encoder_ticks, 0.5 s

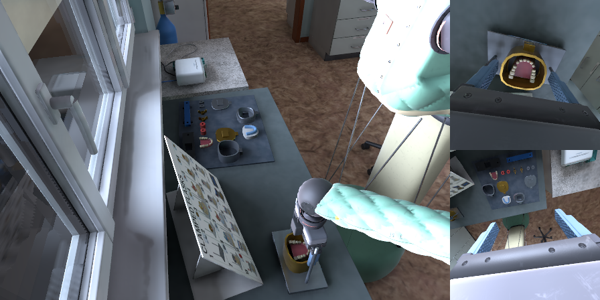R joints 100 60 -68 114 108 -115 59, 633 -332 610, 0 0 -100, 0 -100 0, 110. L joints 65 79 -91 125 70 -72 49, 535 427 92, 0 0 -100, 3 100 0, 98. Torso joints 765. Camera 792 831 882, -9 -72 -69, -99 17 -4
3181,2736,1277,3346,3275,737,2715,110,2782,2942,1008,3474,2841,1234,2601,98,765

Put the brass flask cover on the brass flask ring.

3181,2736,1277,3346,3275,737,2715,110,2783,2944,1009,3476,2842,1232,2600,98,765
